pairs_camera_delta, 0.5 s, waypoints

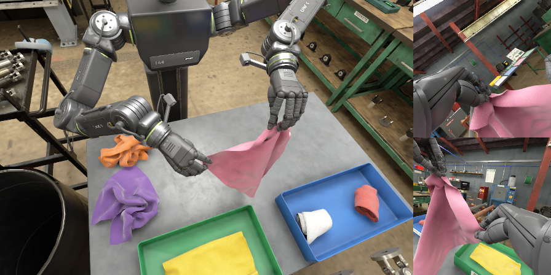R 0 59 488, 64 41 65, 46 48 -75, 0, tips 14 33 105, 18 42 105, 2 38 105, -11 39 102, -24 40 91. L 143 -25 423, -9 95 29, -3 -30 95, 0, tips 11 -33 105, 21 -38 104, 1 -41 106, -11 -38 102, -23 -40 92. Base. Camera 1563, 8 -55 -83

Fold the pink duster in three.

R: position x=+1 y=-9 z=-55 rotation rx=-18.6 ry=-4.6 rz=+5.5 thumb thumb_x=+1 thumb_y=+17 thumb_z=-7 index index_x=-2 index_y=-10 index_z=-4 middle middle_x=+1 middle_y=-4 middle_z=-2 ring ring_x=+0 ring_y=+0 ring_z=+0 little little_x=+0 little_y=+0 little_z=+0 | L: position x=+23 y=+9 z=+0 rotation rx=-3.5 ry=+1.4 rz=+2.7 grip=+1 thumb thumb_x=+3 thumb_y=-19 thumb_z=-8 index index_x=-5 index_y=+7 index_z=-3 middle middle_x=+3 middle_y=+7 middle_z=-4 ring ring_x=+0 ring_y=+0 ring_z=+0 little little_x=+0 little_y=+0 little_z=+0
